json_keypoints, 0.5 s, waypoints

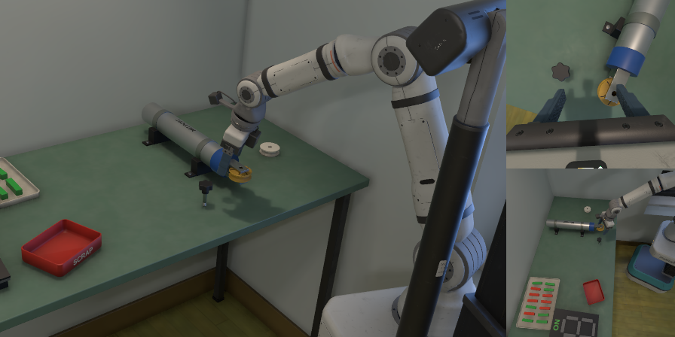R 550 307 118, 28 12 -95, 76 -64 15, 80. Camera -829 774 900, 82 -32 -48, -31 -95 10
{"arm": {"points": [515.9, 292.8, 232.7, 511.8, 338.3, 111.0, 587.5, 274.9, 125.7]}}

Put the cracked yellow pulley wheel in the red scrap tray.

{"arm": {"points": [507.6, 232.6, 218.2, 538.6, 299.6, 111.2, 575.5, 206.7, 110.4]}}
